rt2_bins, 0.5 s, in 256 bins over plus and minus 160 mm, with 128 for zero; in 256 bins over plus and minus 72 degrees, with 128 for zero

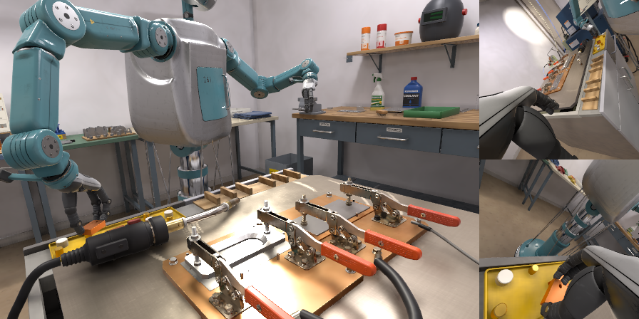R 93 -579 835, 0 0 -100, -16 99 0, 41, tips 15 19 124, 21 75 125, 4 76 125. L 424 284 1004, 4 -17 -98, -24 96 -18, 96, tips 15 12 123, 21 -106 124, 4 -106 125. Base. Camera 670 -1003 1119, -40 88 -24, 92 40 -6

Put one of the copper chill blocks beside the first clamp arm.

0 205 163 168 128 128 85 185 128 128 128 128 128 128 128 128 128 128 128 128 128 128 128 0 128 128 128 128 128 128 128 128 128 128 128 128
